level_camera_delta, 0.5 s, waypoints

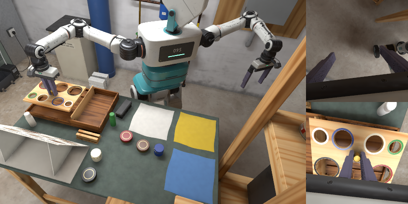R -490 765 756, 1 100 0, -97 0 24, 19. L 659 746 898, 0 100 0, -93 0 -37, 128. Base. Camera 898, 5 73 69, 100 -7 0

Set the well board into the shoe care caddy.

R494542503500500501481 L500500500 B500500500
